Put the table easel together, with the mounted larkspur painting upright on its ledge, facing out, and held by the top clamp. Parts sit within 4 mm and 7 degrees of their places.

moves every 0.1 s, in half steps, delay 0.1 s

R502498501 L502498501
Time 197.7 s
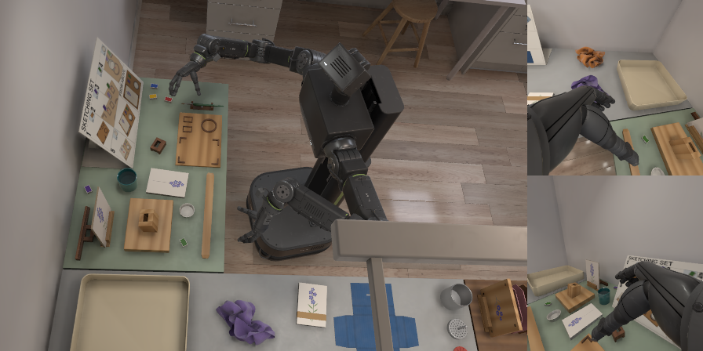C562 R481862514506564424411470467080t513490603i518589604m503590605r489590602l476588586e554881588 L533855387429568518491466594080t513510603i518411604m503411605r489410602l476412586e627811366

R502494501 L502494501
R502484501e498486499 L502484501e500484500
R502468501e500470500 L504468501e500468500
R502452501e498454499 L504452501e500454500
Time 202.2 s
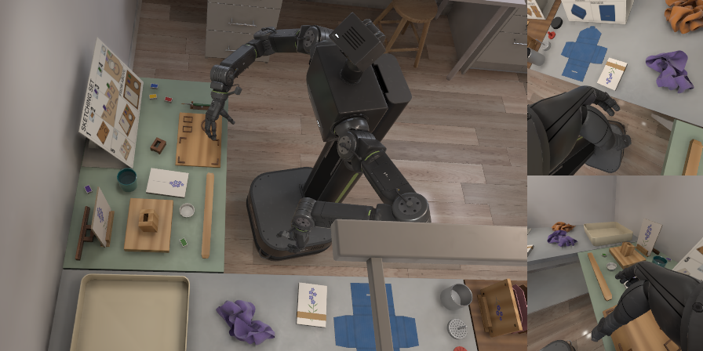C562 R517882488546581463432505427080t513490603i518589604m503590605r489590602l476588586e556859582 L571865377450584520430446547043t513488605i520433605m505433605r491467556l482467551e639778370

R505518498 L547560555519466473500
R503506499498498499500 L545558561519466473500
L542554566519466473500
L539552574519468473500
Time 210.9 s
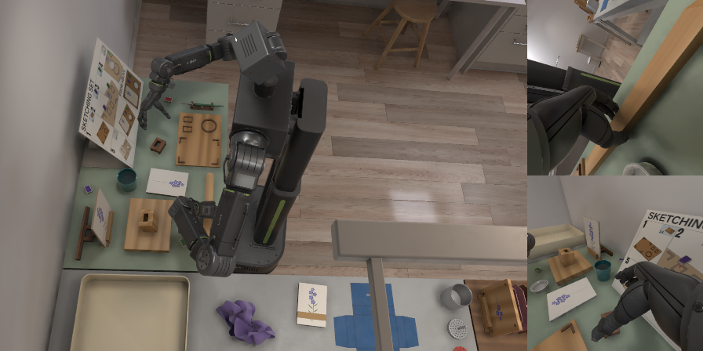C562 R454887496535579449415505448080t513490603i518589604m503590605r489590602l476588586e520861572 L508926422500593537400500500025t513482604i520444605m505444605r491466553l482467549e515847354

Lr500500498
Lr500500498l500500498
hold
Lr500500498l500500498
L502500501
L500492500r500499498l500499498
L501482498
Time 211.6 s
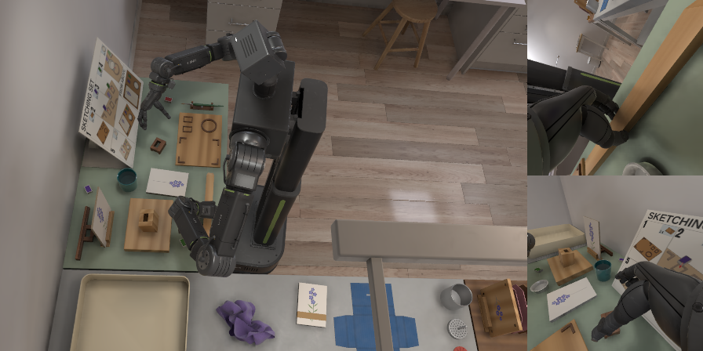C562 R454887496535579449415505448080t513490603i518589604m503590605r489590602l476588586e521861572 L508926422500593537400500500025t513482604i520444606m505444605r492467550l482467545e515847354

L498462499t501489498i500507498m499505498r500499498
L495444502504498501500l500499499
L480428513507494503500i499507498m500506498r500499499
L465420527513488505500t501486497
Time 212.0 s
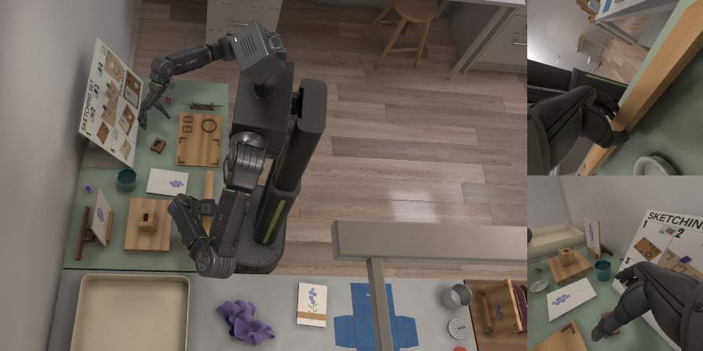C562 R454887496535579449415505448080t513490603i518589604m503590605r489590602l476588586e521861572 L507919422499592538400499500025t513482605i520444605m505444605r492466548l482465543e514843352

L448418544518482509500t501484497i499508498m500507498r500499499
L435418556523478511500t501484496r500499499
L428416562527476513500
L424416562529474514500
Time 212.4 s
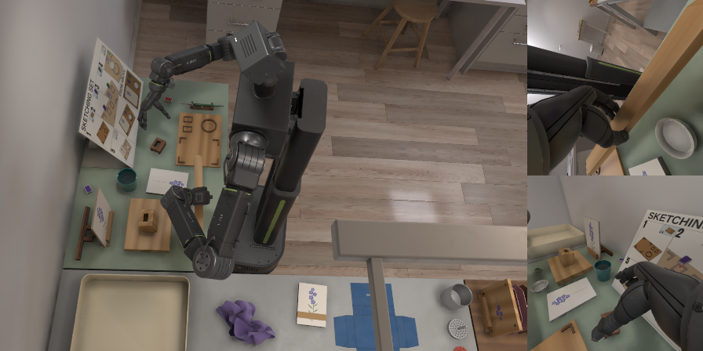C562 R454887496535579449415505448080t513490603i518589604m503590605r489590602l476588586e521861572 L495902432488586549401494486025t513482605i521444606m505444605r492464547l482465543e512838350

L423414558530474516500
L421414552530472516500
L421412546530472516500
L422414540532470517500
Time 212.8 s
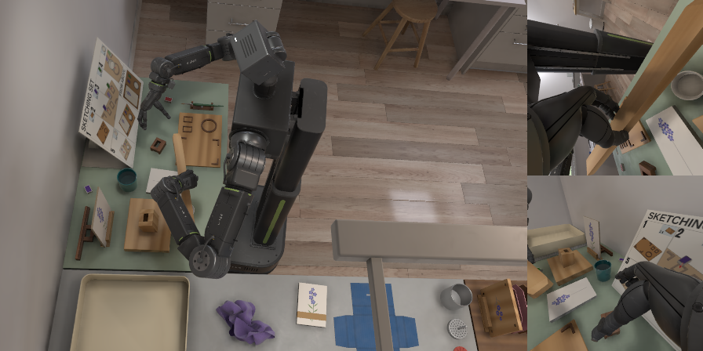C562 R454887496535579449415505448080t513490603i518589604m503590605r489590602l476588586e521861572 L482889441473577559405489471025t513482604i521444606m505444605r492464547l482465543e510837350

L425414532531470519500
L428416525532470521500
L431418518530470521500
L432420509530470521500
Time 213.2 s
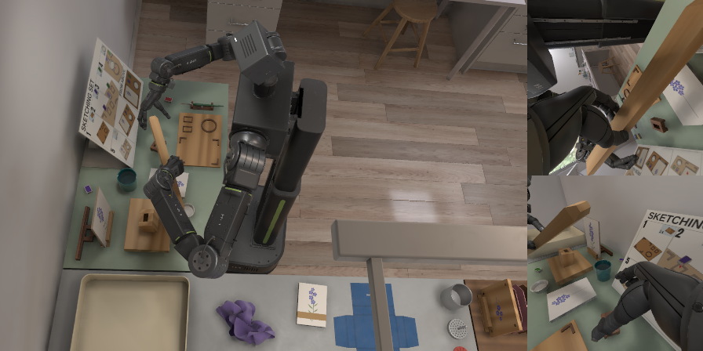C562 R454887496535579449415505448080t513490603i518589604m503590605r489590602l476588586e521861572 L468873446455561565413486453025t513482604i521444606m505444605r492464547l482465543e509834349

L435424500530470523500
L438428493530470523500
L444432484529470524500
L447436477527470524500
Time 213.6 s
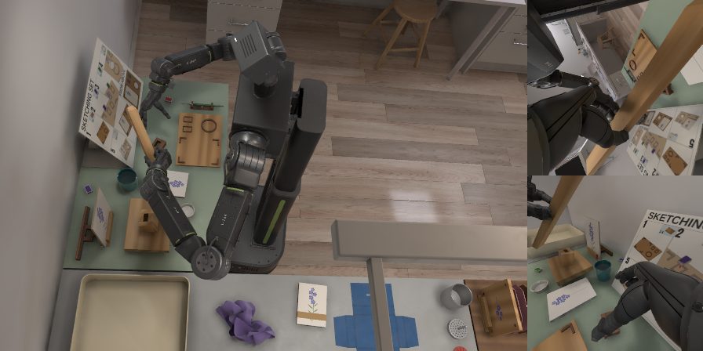C562 R454887496535579449415505448080t513490603i518589604m503590605r489590602l476588586e521861572 L456859446436543564425486435025t513482604i521444606m505444605r492464547l482465543e511830347

L450440469526468526500
L455446463526468526500
L460454454525468525500
L465460447522468526500
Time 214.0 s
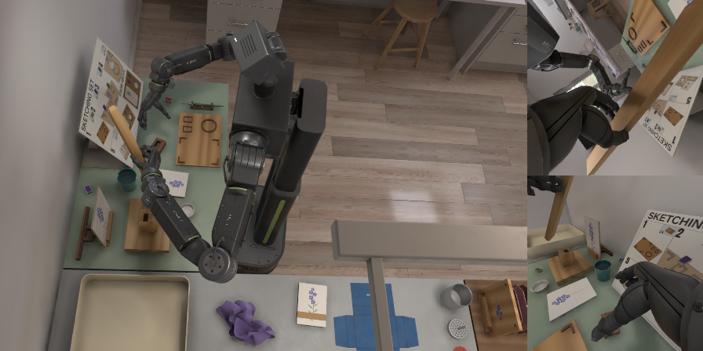C562 R454887496535579449415505448080t513490603i518589604m503590605r489590602l476588586e521861572 L446848440420522556441488420025t513482604i521444606m505444605r492464547l482465543e516824344

L472470441522468526500
L477478435520466525500
L485490429518464524500t502485496i498509497m499508497
L491502425516462524500
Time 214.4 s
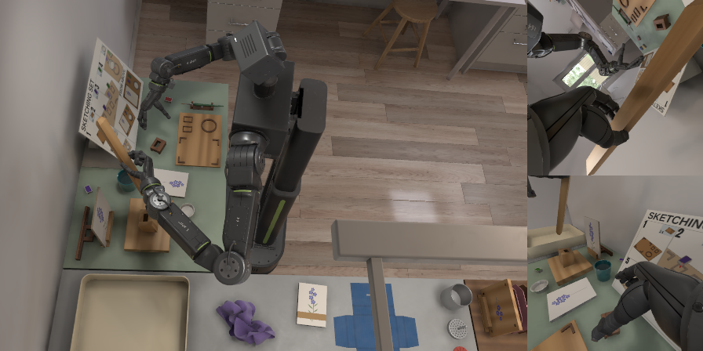C562 R454887496535579449415505448080t513490603i518589604m503590605r489590602l476588586e521861572 L440842429409503541459492409025t513482604i521444606m505444605r492464547l482465543e526829344

L501520427513460522500
L508536430512460520500
L517554440511460515500
L522566451511464511500
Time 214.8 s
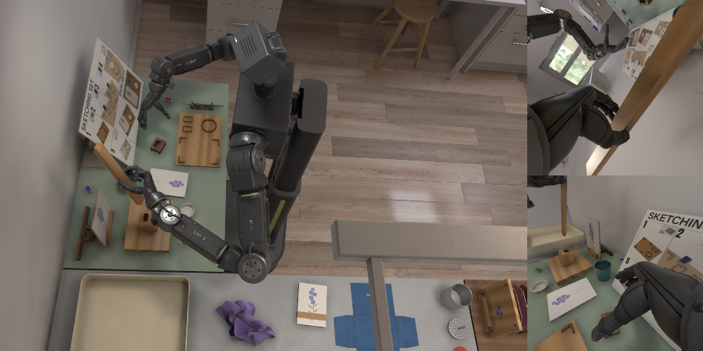C562 R454887496535579449415505448080t513490603i518589604m503590605r489590602l476588586e521861572 L440846416402488518482496402025t514482604i520444605m505445605r492464547l482465543e544845352

L524568467508470507500
L522562478505478504500
L517546490
L510530496
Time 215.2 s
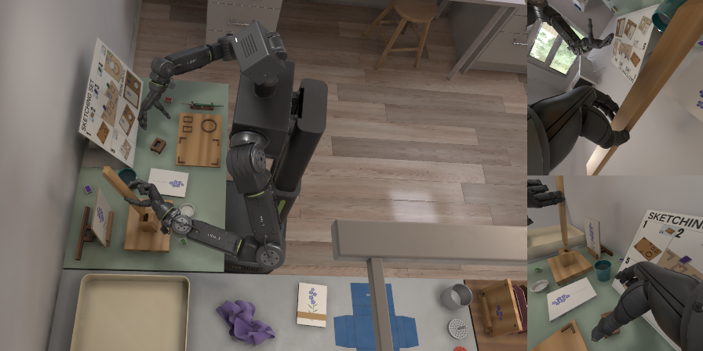C562 R455887496535579449415505448080t513490603i518589604m503590605r489590602l476588586e520861572 L444857409401484501499500400025t514482604i520444605m505445605r492464547l482465543e558859368

Lt500484496i499508498m500506498
hold
L502500501
hold
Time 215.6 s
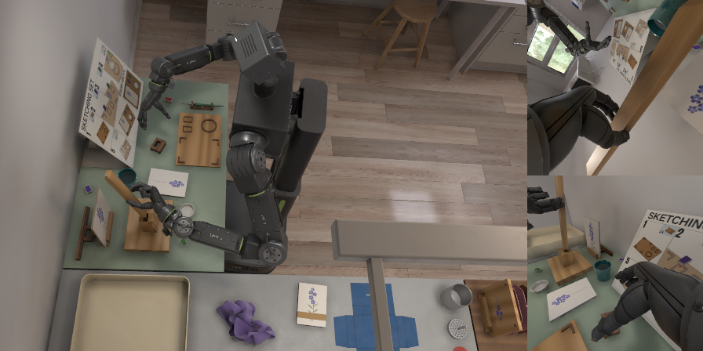C562 R454887496535579449415505448080t513490603i518589604m503590605r489590602l476588586e520861572 L444860409401484500500500400025t514482604i520444605m505444605r492464547l482465543e560862371

hold
Lt499484497l501501501
hold
hold
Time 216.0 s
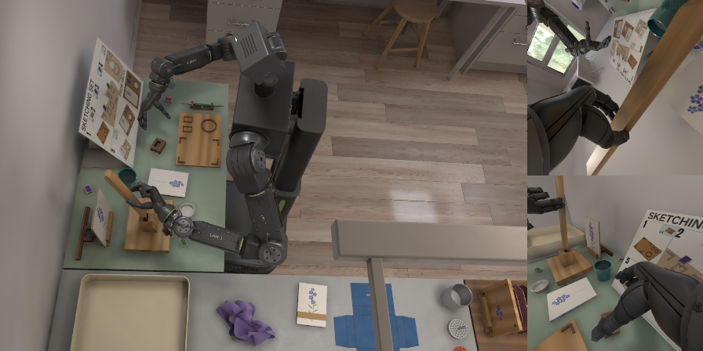C562 R454887496535579449415505448080t513490603i518589604m503590605r489590602l476588586e520861572 L444860409401484500500500400025t513482604i520444605m505444605r492464547l482466543e560862371

Lt501484496l501501501
hold
Ll501501501
hold
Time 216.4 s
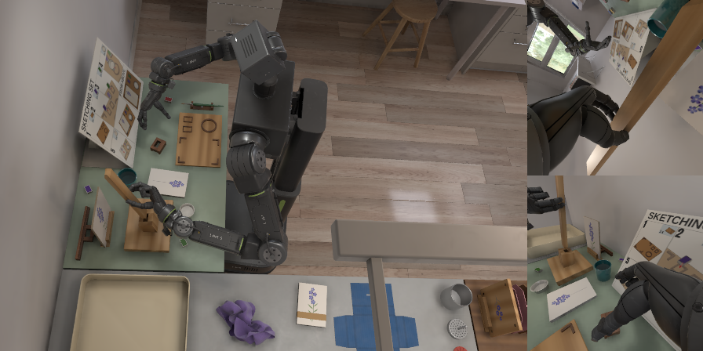C562 R454887496535579449415505448080t513490603i518589604m503590605r489590602l476588586e520861572 L444860409401484500500500400025t513482605i520444605m505444605r492464547l483467544e560862371

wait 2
L504500500499498502500
L504504500
L506508500499498504500
L506512500499498504500
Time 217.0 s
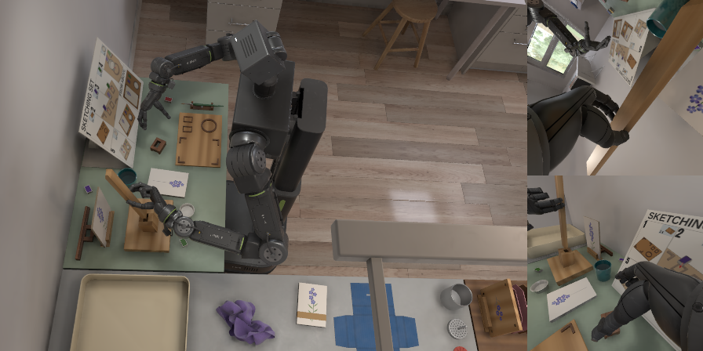C562 R454887496535579449415505448080t513490603i518589604m503590605r489590602l476588586e520861572 L444861409401483499501500400025t513482605i520444605m505444605r492464547l483467544e561862372

L506518500
L506522500
L508526501
L509528499
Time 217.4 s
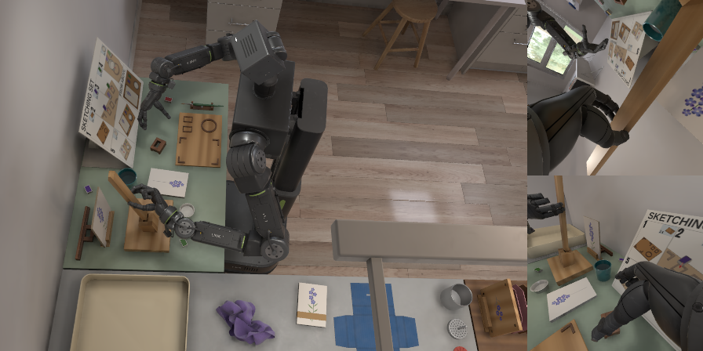C562 R454887496535579449415505448080t513490603i518589604m503590605r489590602l476588586e520861572 L445864409402482498502499400025t513482605i520444605m505444605r492464547l483467544e562864376

L511534500
L511538500e508516533
L511542500
L511542500
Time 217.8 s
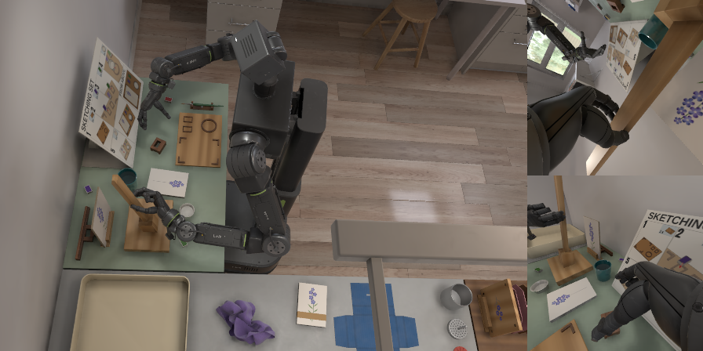C562 R454887496535579449415505448080t513490603i518589604m503590605r489590602l476588586e520861572 L447871408402481498502499400025t513482605i520444605m505444605r492464547l483467544e564866380

L510536502
L510530502
L506522500
L504514500
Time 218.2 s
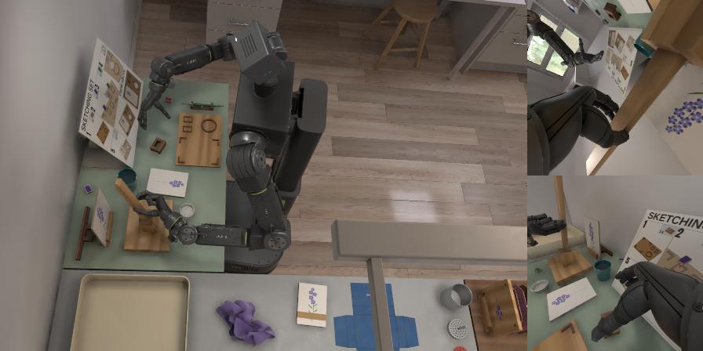C562 R454887496535579449415505448080t513490603i518589604m503590605r489590602l476588586e520861572 L448877409402481498502499400025t513482605i520444605m505444605r492464547l483467544e565869385

L503508499
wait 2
L504500500
hold
Lt501488497i499506498m500505498l500501501
Lt500496499i500502499m500502499l500500501
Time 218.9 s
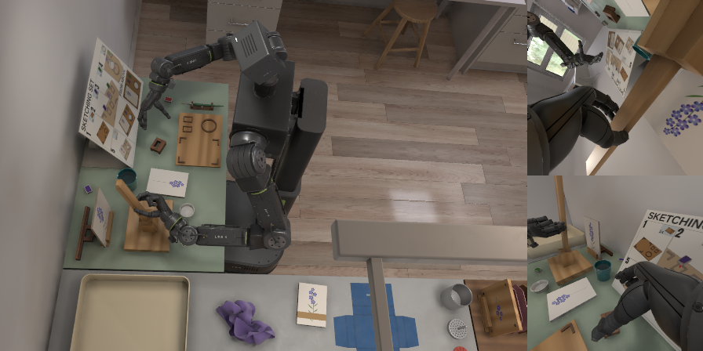C562 R454887496535579449415505448080t513490603i518589604m503590605r489590602l476588586e520861572 L448878409402482498502499400025t512482604i519444605m505444605r492464547l483468545e565869386

Lt500501500i500499500m500499500l500499500
Lt500501500i500499500l500499499
Lt500501500i500498500m500498500
Lt500502500i500497500m500497500
Lt501505500i500493500m500493500r500501501l500500501
Lt501506500i500491500m500492500r500501503l500500503
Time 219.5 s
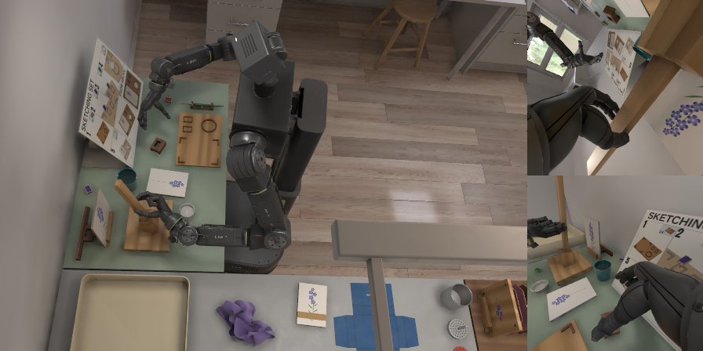C562 R454887496535579449415505448080t513490603i518589604m503590605r489590602l476588586e520861572 L449879409402482498502499400031t512485605i519441605m505441605r492464547l482467544e565869386

Lt501503500l500501503
Lr500501506l501501502
Ll501501502
Lm500499500r500500502
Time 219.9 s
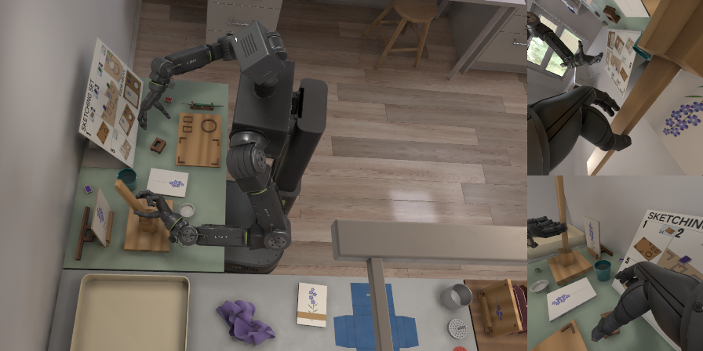C562 R454887496535579449415505448080t513490603i518589604m503590605r489590602l476588586e520861572 L449879409402482498502499400043t513489605i519433605m505434605r492466552l482468547e565869386

Lr500500502l500500501
hold
Ll500499501
Lr500500501
hold
Ll500500501
L502498501
Rr500499500
Ri501500500m501500500r500483501l501493503
Ri502500500r501456489l503469505 L503498499
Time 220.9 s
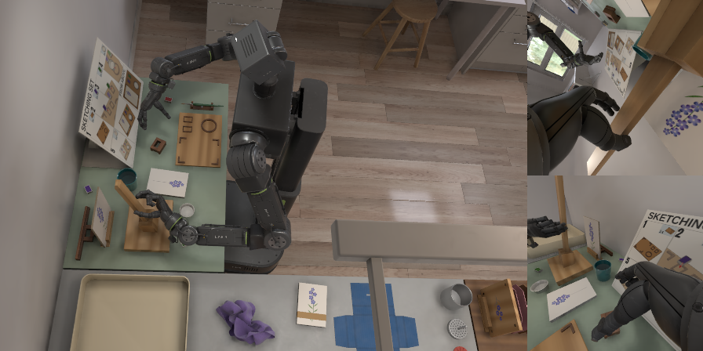C562 R454887496535579449415505448080t513490603i518589604m503590605r489590602l476588586e520861572 L448878409402482498502499400043t513489605i519433605m505433605r492466555l482468550e565869386

Rm502500500r502447464l506449488
Rr502465456l505455464
Rr501488467l505479461
hold
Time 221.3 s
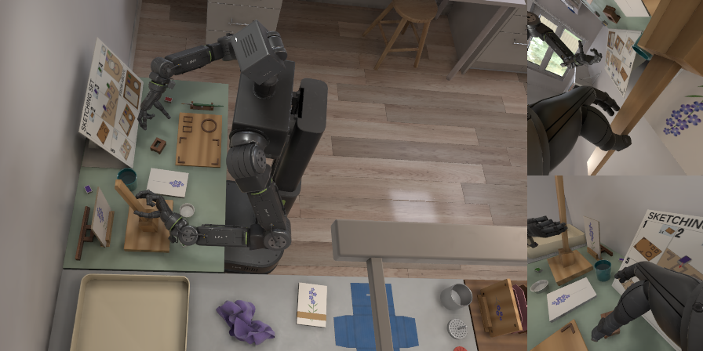C562 R454887496535579449415505448080t513490603i520589604m505590605r491534570l482536574e520861572 L449878409402482498502499400043t513489605i519433605m505433605r492466555l482468550e565869386

Rr500500496l500501493
R501498498t500502501i500495501m500497500r500500498l500500498 Lt500503500i500497500m500497500
R496494488501504498500t500508501i500489501m500492500 L511500500t500508500i500492500m500491500
R490488472500508494500t500511501i500486501m500488500 L522502500t500513500i500487500m500486500
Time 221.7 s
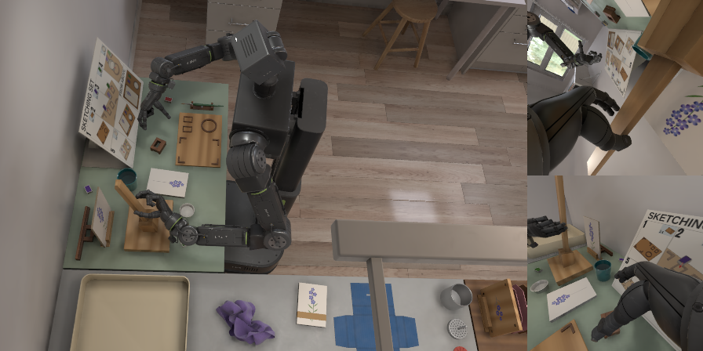C562 R454887496535579449415505448080t513490603i520588605m505589605r492533556l482533551e520861572 L449878409402482498502499400044t513489605i519432605m505432605r492466555l482468550e565869386

R478476446500514489500t500512500i500488500m500488500 L539506498498500499500t500511500
R466466424501520487500t500512500i500489500m500488500 L554512494499500497500
R453458406500524485500t500513500i500489500m500488500 L562518479499500493500
R443454395500528485500t500514500i500489500m500488500 L559520461497502486500
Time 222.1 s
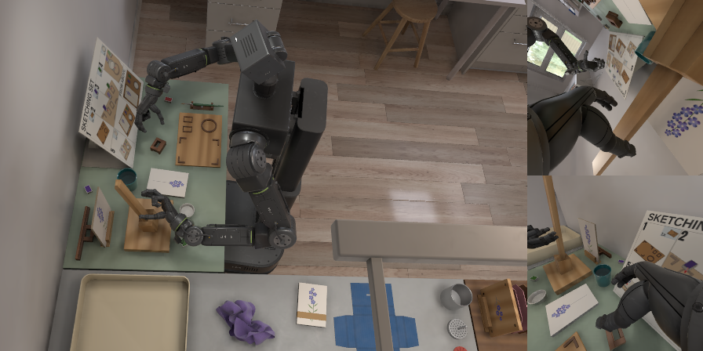C562 R451884488536577447411510455056t513504604i520571606m505574605r492533556l482533550e514863566 L454880408402483498502498400070t513502605i519419605m505419605r492466555l482468550e570867387

R436452391499528487500t500512500m500488500 L539522434496504477500
R435452388496528490500t500509500i500494500m500495500e416488415 L514522411495504468500
R432454389494526493500t500503500m500495500e421480412 L484520395498504462500
R430456388493524495500i500499500m500499500e426474410 L461518388497502458500
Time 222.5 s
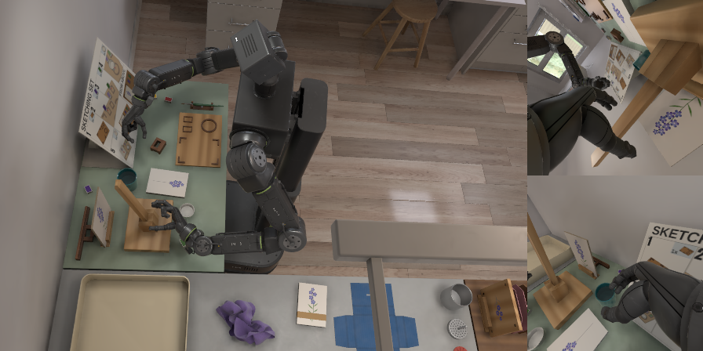C562 R440876469534573441407518469029t513519605i520560606m505561605r492533556l482533550e499863552 L462884398400495501500496400071t513503605i519419605m505418605r492466555l482468550e575859381

R430462390494524500500t500504499i500496499m500496499r500501499l500500499e428462415 L443514389500502457500
R430468388493524501500t500501500i500499500m500498500r500501500e429450424 L434512394498500456500
R432478389493524508500t500503499i500498499m500498499e441452421 L429510403500500457500
R437490389491524512500t500499500i500501500m500500501e453458417 L428510415501498455500
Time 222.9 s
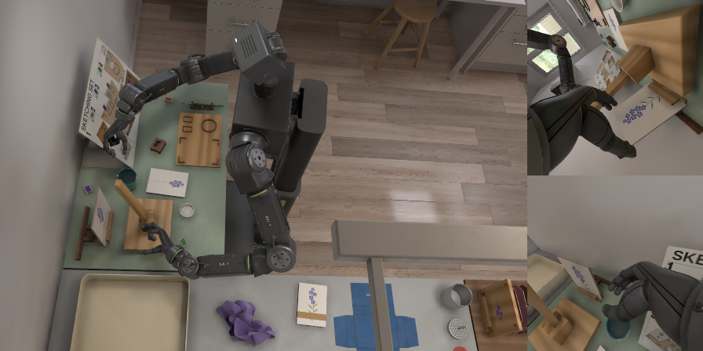C562 R427869449527570434404520482023t513522604i520556605m505557605r492534555l482533550e486856537 L453888378402521503496496400071t513503605i519419605m505418605r492466555l482468550e563849361

R448504393491522516500m500501500e470470413 L427508428501498455500
R459516404493520519500e479474423 L430508438499498454500
R474520425493516519500e486478443 L432506449499498454500
R483520450494512515500e490482461 L434506461499498454500
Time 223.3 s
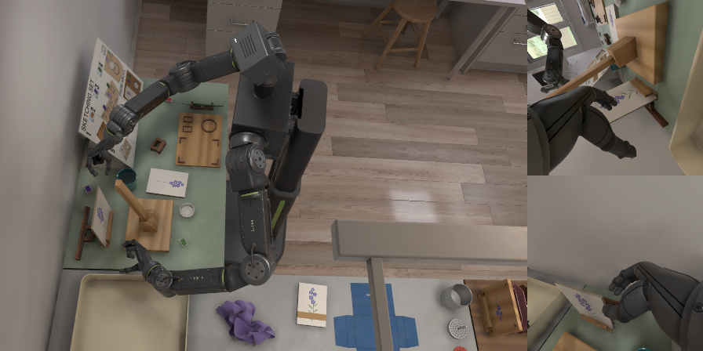C562 R416869429513568428401512494024t513521604i520557605m505558605r492534556l482533550e479850522 L440891364412547503496498400071t513503605i519419605m505418605r492466555l482468550e543837347

R493512475 L436502470499498454500
L442500477499496454500
R503500499 L447500487498496456500
L451502500498496456500
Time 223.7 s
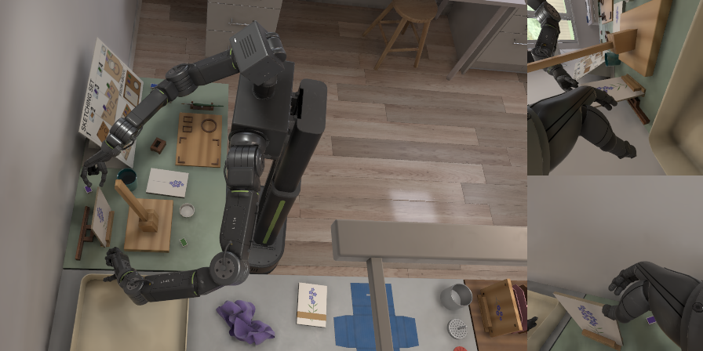C562 R413872422505567426400506499024t513521604i520557605m505558605r492534556l482533550e478847518 L428894358428569503496500400071t513503605i519419605m505418605r492466555l482468550e522828344

L455502510499498459500
L459502516498498462500
L469500518498498471500
L479498515499498480500
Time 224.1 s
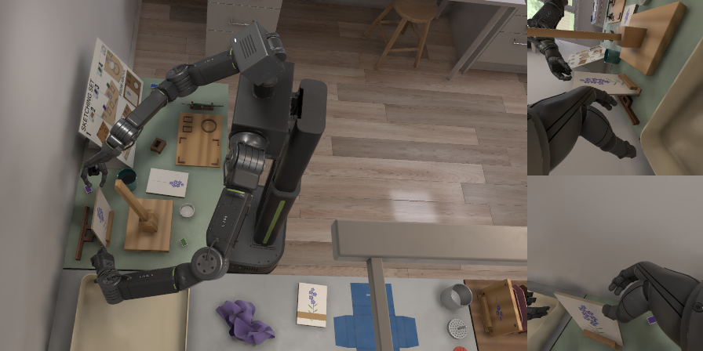C562 R413872422505567426400506499024t513521604i520557605m505558605r492534556l482533550e478848517 L421895358448585501498500400071t513503605i519419605m505418605r492466555l482468550e509833349

R503498503 L491496512500498489500
hold
hold
hold
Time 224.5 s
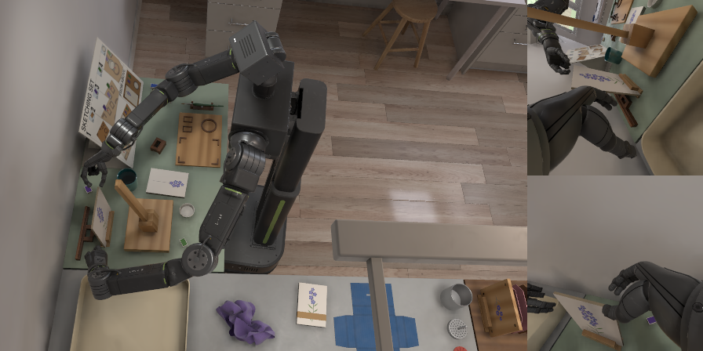C562 R413872422505567426400506499024t513521604i520557605m505558605r492534556l482533550e478848517 L418896360456590501499500400071t513503605i519419605m505418605r492466555l482468550e504835352

hold
hold
hold
R503498503
L503496503
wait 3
R503504497
R506512490501500503500e496494490
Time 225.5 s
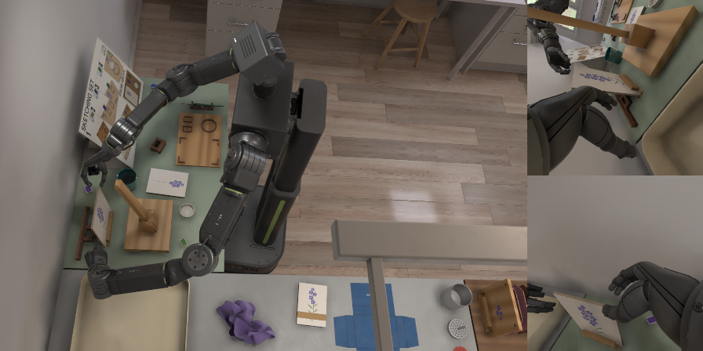C562 R413872422505567426400506499024t513521604i520557605m505558605r492534556l482533550e478848518 L418895360456590501499500400071t513503605i519419605m505418605r492466555l482468550e504835351

R508524480e494490483
R509532473e494486476
R507534473e494484472
R505530476e494484472
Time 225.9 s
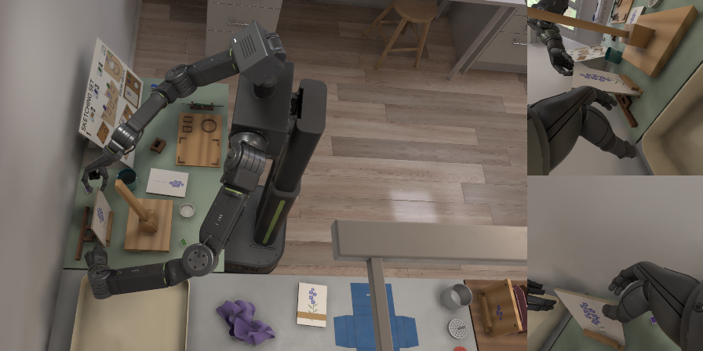C562 R414876419504567426400505499024t513521604i520557605m505558605r492534556l482533550e477847515 L418895360456590501499500400071t513503605i519419605m505418605r492466555l482468550e504835351

R505522483e494486478
R504516491e495488485
Re497490490
hold
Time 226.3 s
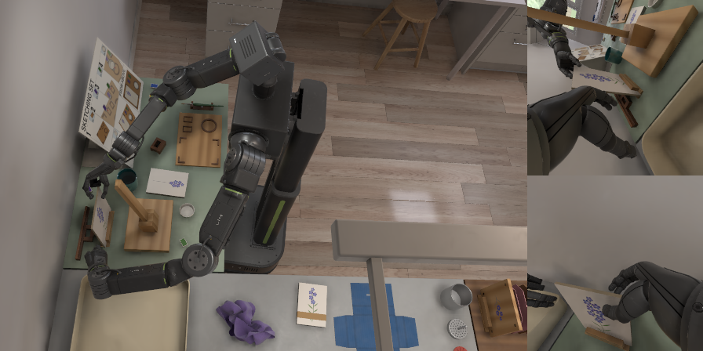C562 R414881415504567426400505499024t513521604i520557605m505558605r492534556l482533550e476844512 L418896360456590501499500400071t513503605i519419605m505418605r492466555l482468550e504835351

R504500501
hold
hold
Rt500502500i500498500m500498500
Rt500504500i500496500m500496500
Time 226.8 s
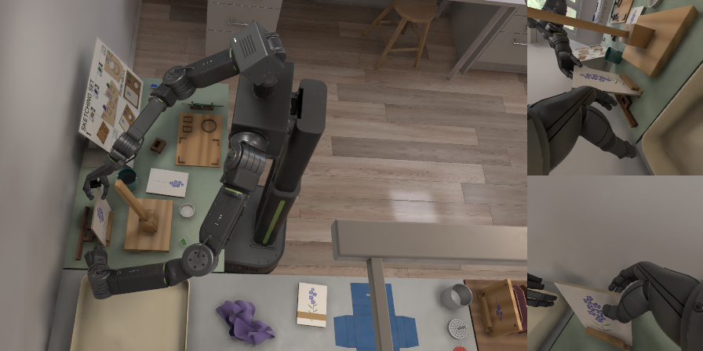C562 R414881415504567426400505499024t513521604i520557605m505558605r492534556l482533550e476844512 L418895360456590501499500400071t513503605i519419605m505418605r492466555l482468550e504835351

Ri500496500m500496500
Rt500503500i500496500m500495500
Rt500503500i500496500m500495500
Ri500496500m500495500
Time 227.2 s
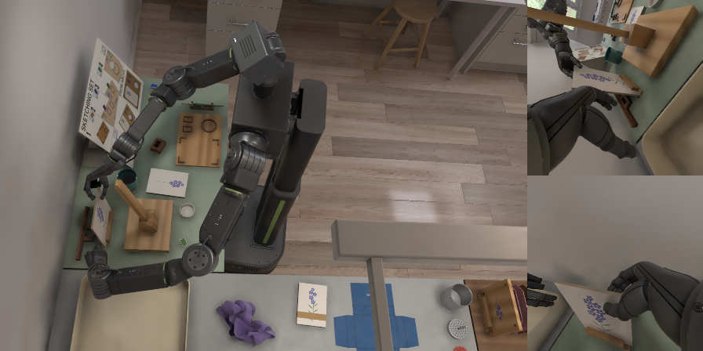C562 R414881415504567426400505499015t513525604i520552605m505553605r492534556l482533550e476844512 L418895360456590501499500400071t513503605i519419605m505418605r492466555l482468550e504835351

Rt500503500i500495500m500495500
Rt500503500i500495500m500495500
Rt500503500i500495500m500495500
Rt500503500i500495500m500495500
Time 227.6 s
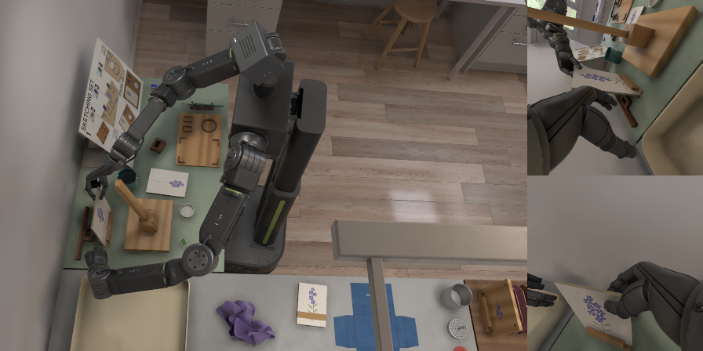C562 R414881415504567426400505499005t513528604i520546605m505546605r492534556l482533550e476844512 L418895360456590501499500400071t513503605i519419605m505418605r492466555l482468550e504835351

Rt500501500m500498500
Rt500505499i499498499m500498499r500500499
Rt501511496i499497498m499496497r500500497l500500498
Rt501515494i499495497m499495496l501500498
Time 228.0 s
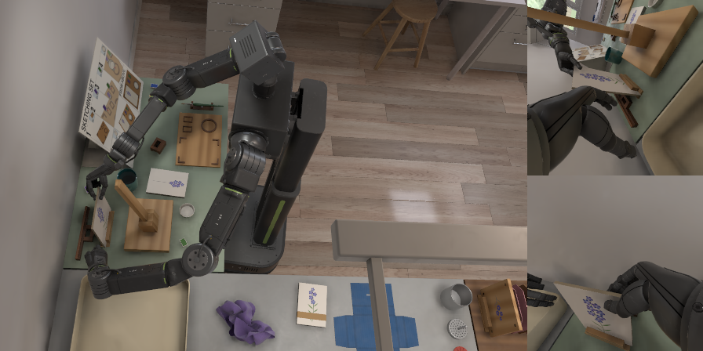C562 R414881415504567426400505499003t513529604i520544605m506544605r492534555l482533550e476844512 L418895360456590501499500400071t513503605i519419605m505418605r492466555l482468550e504835351

Rt501514495
Ri498493497m500493496r500500498l501501498
Rm500493497r500500498
Rr500500498l500500498
Rr500500498l500500498
hold
R504496501r500500498l500500498
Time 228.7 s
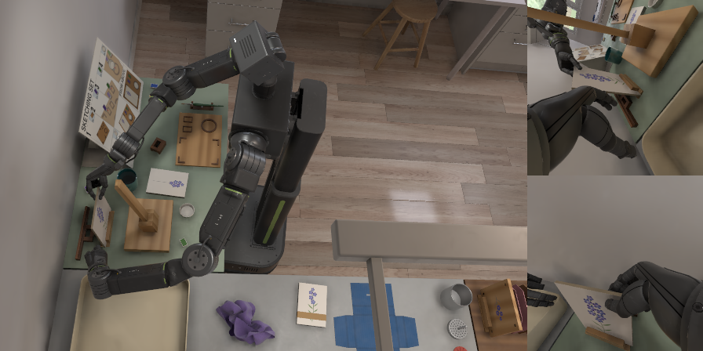C562 R414881415504567426400505499001t513530604i519544605m506544605r492534550l482534545e476844512 L418895360456590501499500400071t513503605i519419605m505418605r492466555l482468550e504835351

R504488501
R501478503e488482502
R501462503r500501499l500501499e480466507
R501446503e474450511
R501430507501498498500e470434516
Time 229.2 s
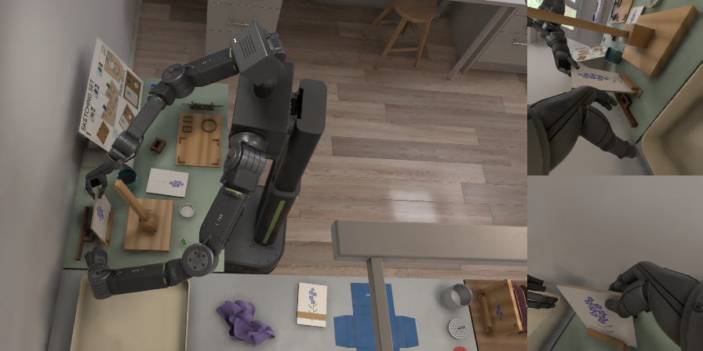C562 R414878415504567426400505499001t513530604i519544605m506544605r492534548l482534543e475841512 L418896360456590501499500400071t513503605i519419605m505418605r492466555l482468550e504835351

R500418517503496493500e472430521
R499412534506492485500t502514495r500501499l500501500
R504412549508486480500
R511414569510482474500
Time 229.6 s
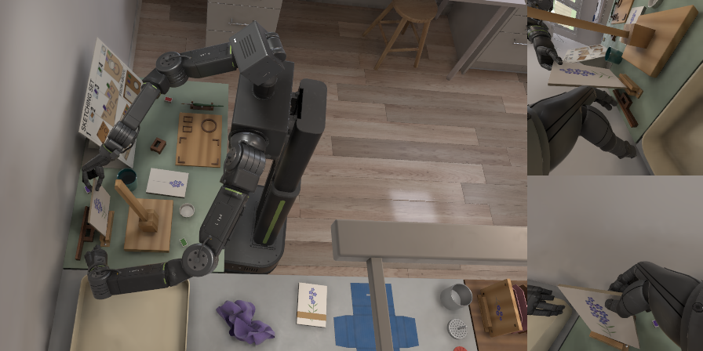C562 R413865417508568427400509498001t513530604i519544605m506544605r492535548l482535543e470830517 L418895360456590501499500400071t513503605i519419605m505418605r492466555l482468550e504835351

R519418583512478470500
R529424594512474470500
R540436600510474474500 L503498503
R552448602508474480500 L503500510498498499500
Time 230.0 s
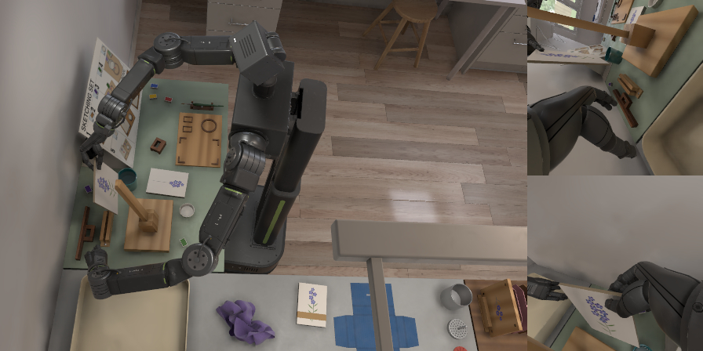C562 R416852431527570434404525488001t513530604i519544605m506544605r492536547l482535543e467819528 L418895360456590501499500400071t513503605i519419605m505418605r492466555l482468550e504835351

R563462602506476485500 L499504519
R574476601503476493500 L494510541497494501500
R587486595499478497500 L489516565497492501500
R600498585496480505500 L483524592496490500500
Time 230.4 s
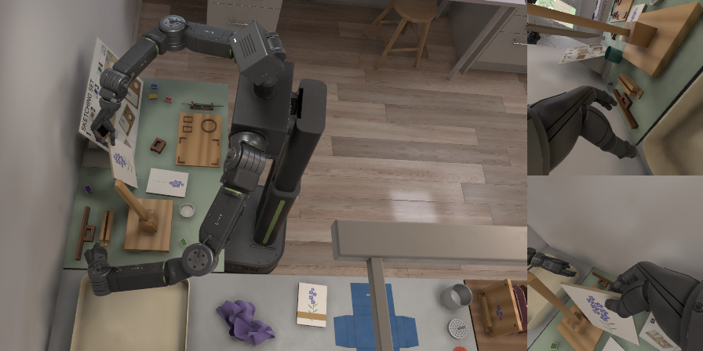C562 R427844448542570442409534476001t513530604i519544605m506544605r492536547l482535543e470816544 L417897363457590499500500400071t513503605i519419605m505418605r492466555l482468550e504835352

R609504573491484512500e555538599 L480530610496490500500
R615510557484486517500 L477538618497494501500
R619512543480488522500 L476546615499500502500
R612510527478490523500 L475552602502506501500
